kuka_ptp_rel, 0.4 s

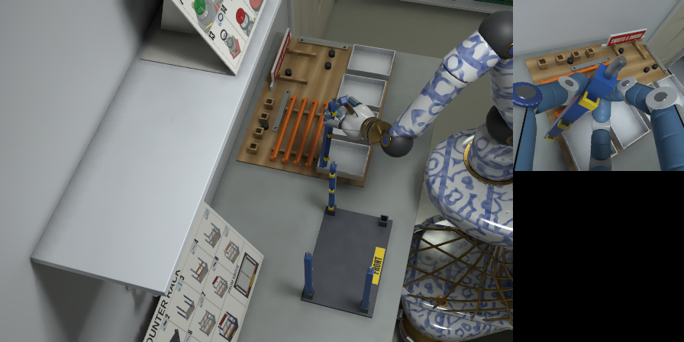R joints -22 11 14 136 91 -61 63, 490 34 321, 70 -56 -44, -68 -71 -17, 9, tips 0 -19 147, 7 7 143, -7 7 143. Torso joints 577. Base. Camera 287 1075 1684, 21 -50 -84, -96 -28 -8

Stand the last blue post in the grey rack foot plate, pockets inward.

PTP_REL {A1 -11.39, A2 13.72, A3 5.17, A4 -20.33, A5 28.86, A6 -28.24, A7 0.70}
GRIP(0.0)
SET_index({index_x 1.2, index_y 0.5, index_z 1.0})
SET_middle({middle_x -1.2, middle_y -0.6, middle_z 1.0})
